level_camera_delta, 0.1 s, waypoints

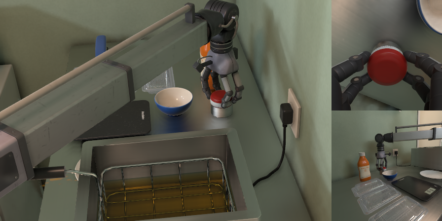R 101 811 1311, -1 100 0, -58 0 81, 45, tips 19 -30 146, 18 31 146, -18 30 146, -18 -30 146. Camera 1763, -4 54 84, 100 7 0

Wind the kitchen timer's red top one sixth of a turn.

R500503500500501500485t499524492i500466488m500467488r500532488
